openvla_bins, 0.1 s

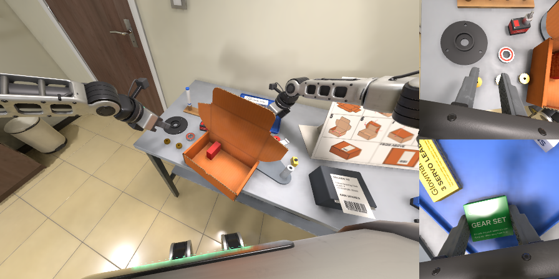R 276 -96 676, -16 42 89, 81 -46 36, 55. L -170 -58 508, 34 15 93, 78 51 -36, 30. Base. Head -8 52. Camera 492, 0 -62 -78

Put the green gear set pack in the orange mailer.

128 125 122 128 128 128 104 128 128 128 128 128 128 70 128 128 128 128 128
